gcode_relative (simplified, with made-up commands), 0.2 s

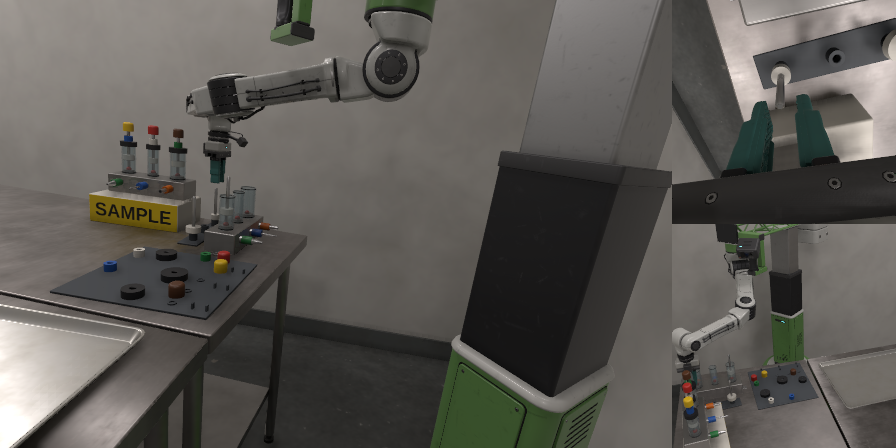R 911 183 171, -1 0 -100, -76 65 0, 24. Base. Camera -314 545 373, 79 -56 -24, -55 -83 12

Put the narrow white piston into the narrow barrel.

G91 G1 X4.3 Y-0.7 Z-2.3
